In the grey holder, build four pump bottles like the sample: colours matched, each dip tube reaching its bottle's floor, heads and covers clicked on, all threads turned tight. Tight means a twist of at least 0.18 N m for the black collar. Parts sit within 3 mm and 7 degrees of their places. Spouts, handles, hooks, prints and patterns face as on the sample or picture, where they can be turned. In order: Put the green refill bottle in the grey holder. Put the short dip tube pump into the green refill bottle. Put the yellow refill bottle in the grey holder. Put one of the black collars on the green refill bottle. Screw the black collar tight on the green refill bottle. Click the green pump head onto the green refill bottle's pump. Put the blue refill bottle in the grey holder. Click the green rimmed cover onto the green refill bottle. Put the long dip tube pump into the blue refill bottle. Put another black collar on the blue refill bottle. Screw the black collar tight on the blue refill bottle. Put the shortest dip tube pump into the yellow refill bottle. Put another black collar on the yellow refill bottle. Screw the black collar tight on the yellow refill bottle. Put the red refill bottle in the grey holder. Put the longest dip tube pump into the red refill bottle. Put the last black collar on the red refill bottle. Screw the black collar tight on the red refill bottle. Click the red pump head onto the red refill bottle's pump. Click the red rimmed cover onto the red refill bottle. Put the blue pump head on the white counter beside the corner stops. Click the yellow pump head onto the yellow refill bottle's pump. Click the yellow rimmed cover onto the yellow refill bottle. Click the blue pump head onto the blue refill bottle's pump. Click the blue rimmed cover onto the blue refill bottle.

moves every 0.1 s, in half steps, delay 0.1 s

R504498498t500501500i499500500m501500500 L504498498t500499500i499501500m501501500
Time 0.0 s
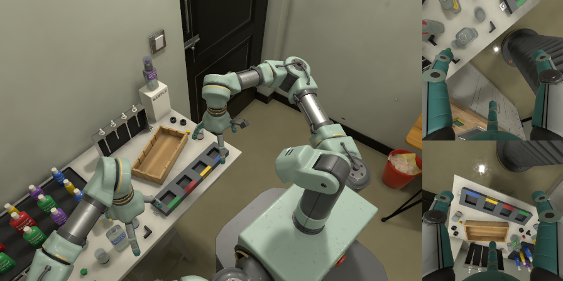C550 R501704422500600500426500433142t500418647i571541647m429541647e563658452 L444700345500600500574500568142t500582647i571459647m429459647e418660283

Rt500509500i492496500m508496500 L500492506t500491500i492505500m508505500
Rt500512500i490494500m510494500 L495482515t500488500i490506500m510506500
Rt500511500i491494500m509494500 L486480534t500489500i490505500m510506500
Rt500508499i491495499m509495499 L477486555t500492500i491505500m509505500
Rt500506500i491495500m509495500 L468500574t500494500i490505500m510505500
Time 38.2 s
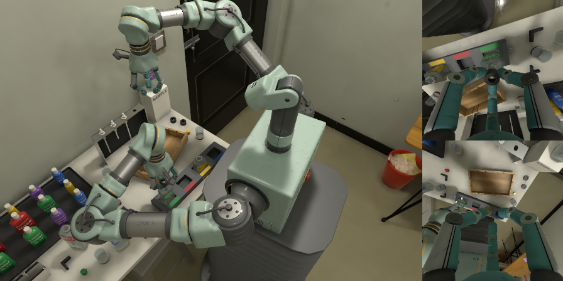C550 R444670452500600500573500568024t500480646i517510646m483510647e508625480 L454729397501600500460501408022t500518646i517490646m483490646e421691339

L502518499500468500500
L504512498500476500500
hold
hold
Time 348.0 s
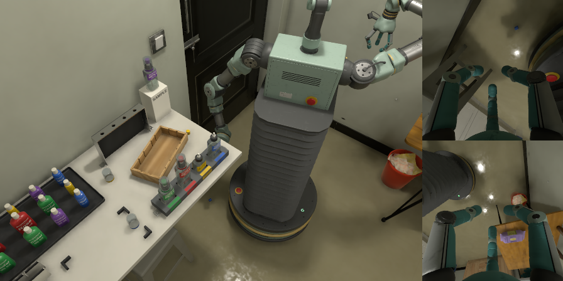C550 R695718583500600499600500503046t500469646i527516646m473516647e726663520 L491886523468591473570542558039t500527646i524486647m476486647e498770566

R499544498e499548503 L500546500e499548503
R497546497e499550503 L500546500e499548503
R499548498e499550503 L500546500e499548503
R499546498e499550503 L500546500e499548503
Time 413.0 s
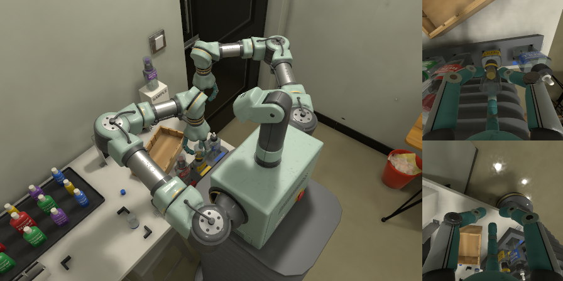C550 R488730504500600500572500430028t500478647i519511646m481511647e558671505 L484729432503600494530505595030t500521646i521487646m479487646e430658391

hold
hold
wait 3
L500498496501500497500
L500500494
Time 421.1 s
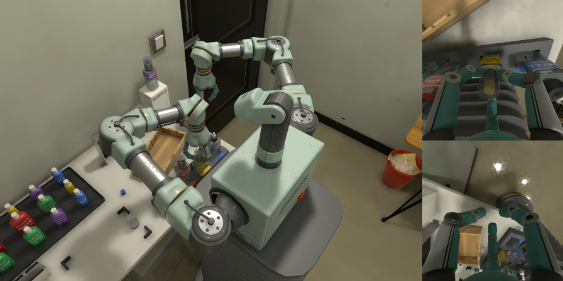C550 R488730503500600500572500430028t500478647i519511646m481511647e558672505 L484738433502600493529506595027t500516643i520488644m480486645e430664393

L501496493
L501498493
hold
hold
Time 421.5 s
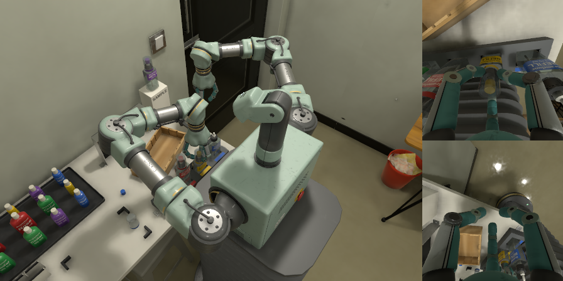C550 R488731504501600500572500430028t500478647i519511646m481511647e558672505 L484738433502600492529507595028t500517644i521488645m479487645e430663393

L500496494t500488494i482510491m518511491
L500492496t500499500i499500500m501500500
L500476496t500501500i501499500m499499500
L501458497t500502500i502499500m498499500
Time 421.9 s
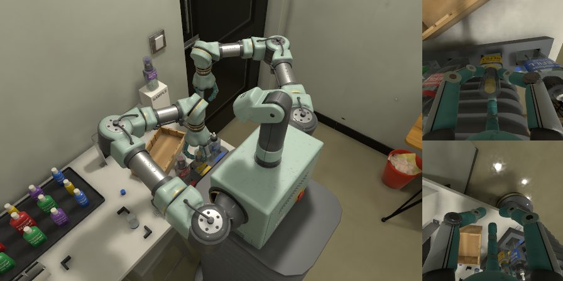C550 R488730504500600500572500430028t500478647i519511646m481511647e558671505 L484737432502600492529507595031t500519645i522488646m478486646e430663392

L501440497t500503499i502499499m498499499
L500434496t500508500i504498500m496498500
L497432497t500509501i504497500m495498500
L488438498t500508502i503498501m497500501
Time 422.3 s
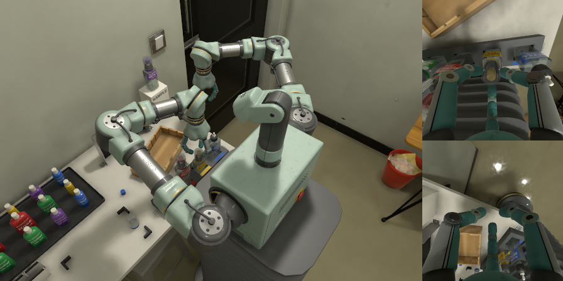C550 R488730504500600500572500430028t500478647i519511646m481511647e558671505 L484727432502600492530507595039t500524644i525486645m475484646e431657391

L458450504500502500500
L427466506502502499500t500503501
L396484504503502501500i500500501
L378498498503502501500
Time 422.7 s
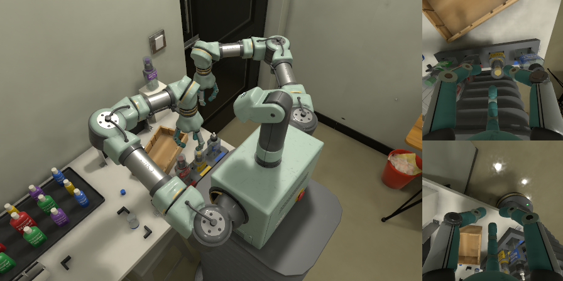C550 R488730504500600500572500430028t500478647i519511646m481511647e558671505 L476719433502600493530506595046t500531646i527484646m473485646e429651387

L372508488503504501500
L373516481504504500500
L377524471504504500500
L381530463505504502500
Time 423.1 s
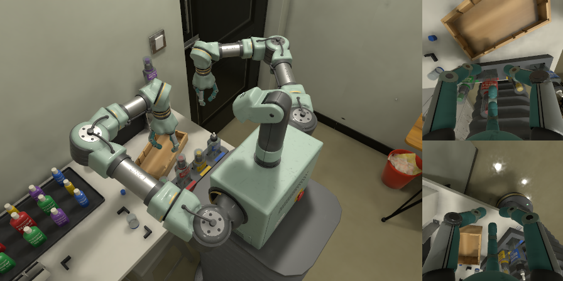C550 R488730504500600500572500430028t500478647i519511646m481511647e558671505 L453721432502600495532505595047t500531646i527484647m473485646e421651375

L384534455505504502500
L387538447503504503500
L393544440503504503500
L399550434503504503500
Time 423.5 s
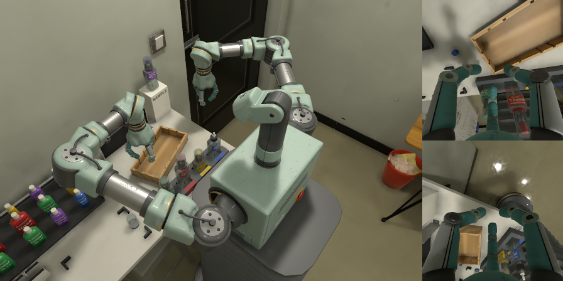C550 R488730504500600500572500430028t500478647i519511646m481511647e559671505 L435727426501600497534502594047t500531646i527484647m473485646e413655361

L407558428504504500500
L416564427504504500500
L430572430
L444578437503502501500
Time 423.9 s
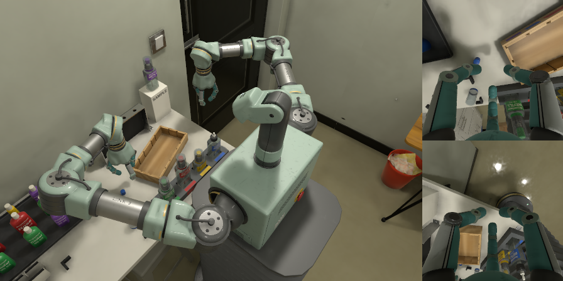C550 R488730504500600500572500430028t500478647i519511646m481511647e559671505 L418737414501600499536501593047t500531646i527484647m473485646e407661347

L464574454
L480562472501502502500
L493536488
hold
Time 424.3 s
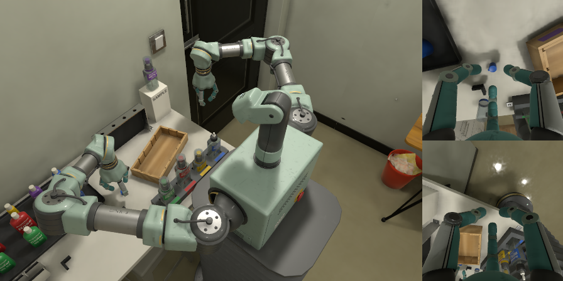C550 R488730503500600500572500430028t500478647i519511646m481511647e559671505 L410750405501600500537500593047t500531646i527484647m473485646e405669338

L502500499
hold
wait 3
L502498499
hold
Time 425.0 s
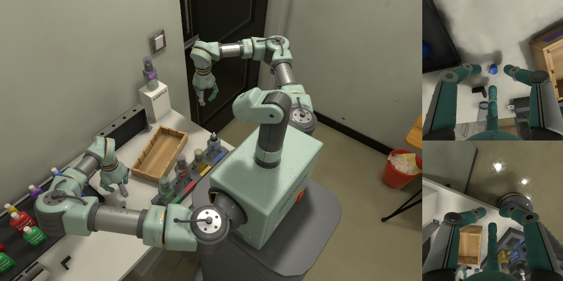C550 R488730503500600500572500430028t500478647i519511646m481511647e559671505 L409752405500600500538500593047t500531646i527484647m473485646e405670338

hold
L504506500t500496500i495503500m504502500
L505516502
L505524502i495503500m504502500
L503526501t500496500i495503500m504502500
L502522499t500496500i495503500m504502500
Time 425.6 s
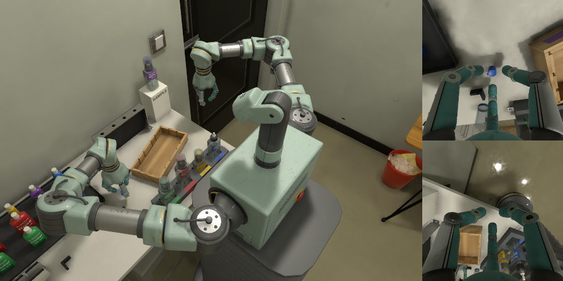C550 R488730503500600500572500430028t500478647i519511646m481511647e559671505 L410754406500600500538500593039t500528646i523486647m476486646e405672339

L501518497i495503500m504502500
L503512497t500496501i495503500m504502500
Lt500496501i495503500m504502500
Lt500496500i495503500m504502500
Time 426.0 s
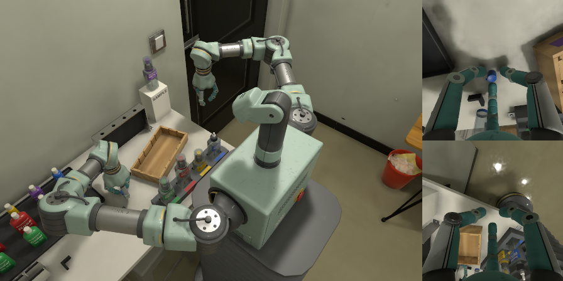C550 R488730503500600500572500430028t500478647i519511646m481511647e559671505 L410758406500600500538500593029t500524646i518489647m480488646e404674340

Lt500494500i495503500m504503500
Lt500494500i495503500m504503500
Lt500495500i495503500m504503500
Lt500497500i499501500m501500500
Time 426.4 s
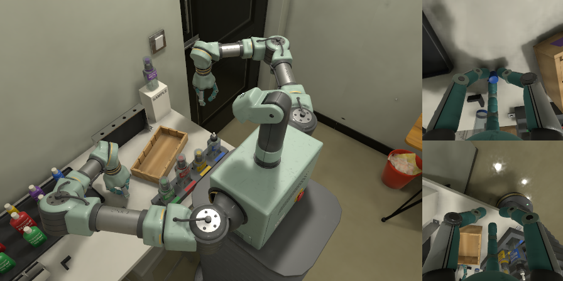C550 R488730503500600500572500430028t500478647i519511646m481511647e559671505 L410759406500600500538500593018t500518647i513493647m484491647e404675340

Lt500495497i493504495m507504496
Lt500490494i487508491m513507492
Lt500487493i482510489m517510490
Li484509491
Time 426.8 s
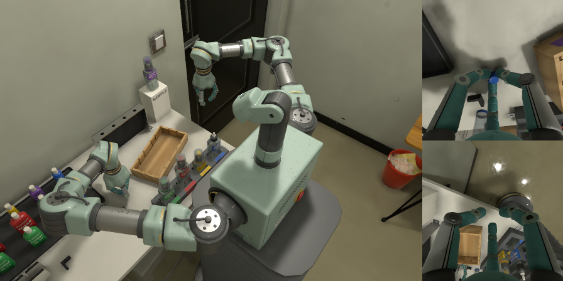C550 R488730503500600500572500430028t500478647i519511646m481511647e559671505 L410759406500600500538500593014t500516647i511494647m486492647e404675340

hold
Li485508491
hold
hold
L502474499501498502500
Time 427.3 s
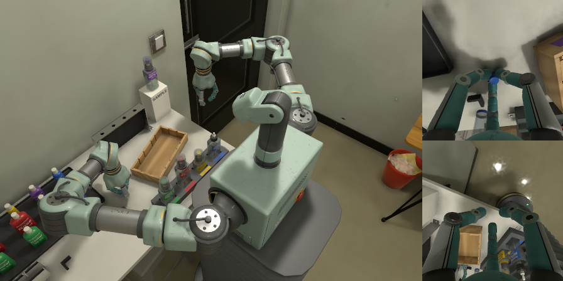C550 R488730503500600500572500430028t500478647i519511646m481511647e559671505 L410759406500600500538500593012t500515646i510495646m486492646e404675340

L507448501501494502500
L529418512502484499500
L557404524500474500500
L589402541500464500500
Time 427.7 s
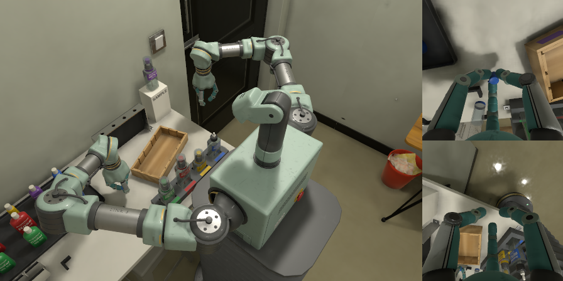C550 R488730503501600500572500430028t500478647i519511646m481511647e559671505 L412750407500600501533499595012t500515646i510495646m486492646e405671339

L608408551500454500500
L621420558499446498500
L626428558499442498500
L629434561499438498500
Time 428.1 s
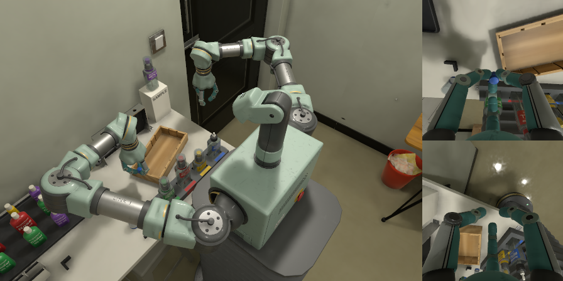C550 R488730503500600500572500430028t500478647i519511646m481511647e559671505 L428736415500600501510499600012t500515646i510495646m486492646e407662349

L631440560500436500500
L634444562500434500500
L634448562500434500500
L634452562502436499500
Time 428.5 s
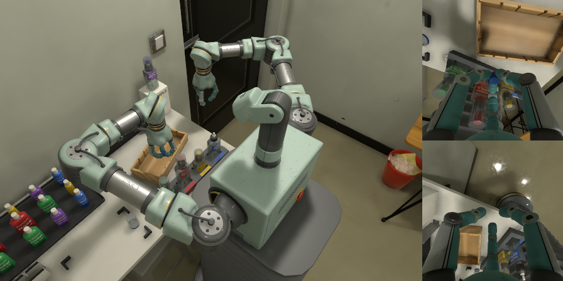C550 R488730504500600500572500430028t500478647i519511646m481511647e559671505 L451725426499600500472500596012t500515646i510495646m486492646e414658367

L634456563502438499500
L634460563501442497500
L634464562501448497500
L622472554501458497500
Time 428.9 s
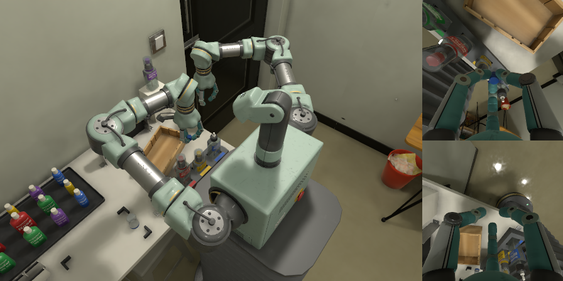C550 R488730504500600500572500430028t500478647i519511646m481511647e558671505 L478717439500600500435500576012t500515646i510495646m486492646e427655387

L603480546502468499500
L577492533500478500500
L550500522500486500500i485507491m515510490
L526504511
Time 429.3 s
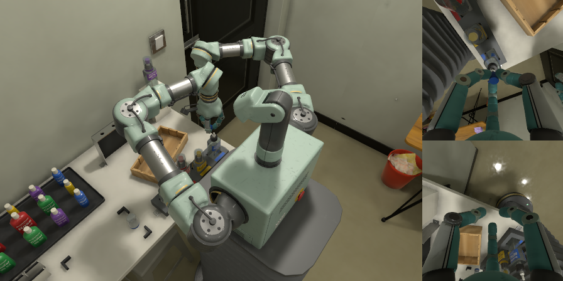C550 R488730504500600500572500430028t500478647i519511646m481511647e558671505 L495714448500600500422500562012t500515646i510495646m486492646e442654400

L510502502502496499500
hold
L500498496502500499500
hold
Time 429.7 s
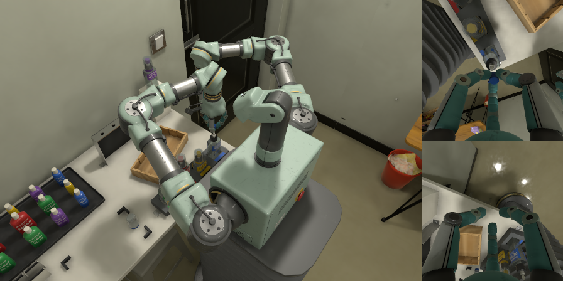C550 R488730504500600500572500430028t500478647i519511646m481511647e558671505 L497715449500600500420500560012t500515646i509494646m486493646e445655402

hold
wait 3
L500498494
hold
hold
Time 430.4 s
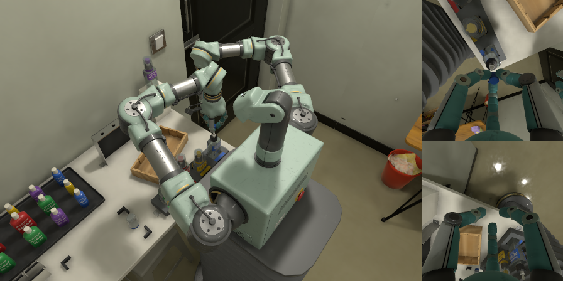C550 R488730504500600500572500430028t500478647i519511646m481511647e558671505 L498715449500600501421500561012t500515646i509494646m486493646e444655402

hold
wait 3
L500506494504504498500
L500514489505508496500
L500520489
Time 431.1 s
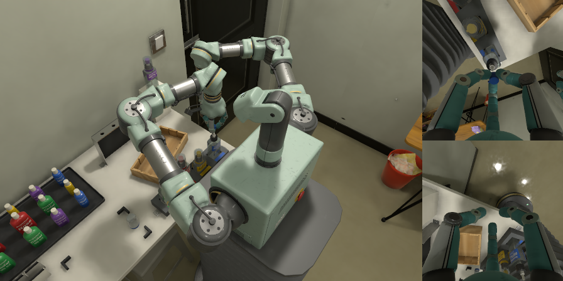C550 R488730504500600500572500430028t500478647i519511646m481511647e558671505 L497716449501600502421500562012t500515646i509494646m486493646e444655402

L501520493
L500516496
hold
L501506497
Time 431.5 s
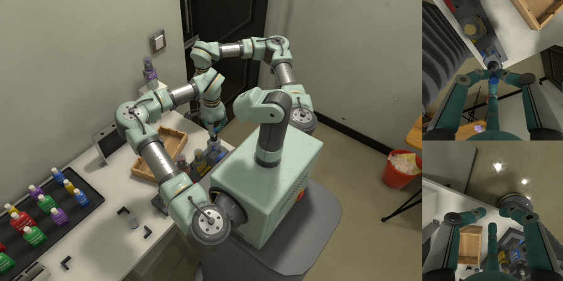C550 R488730504500600500572500430028t500478647i519511646m481511647e558671505 L497719448502600503423500563012t500515646i509494646m486493646e442658402

L501506497
L500508496
L500508496
hold
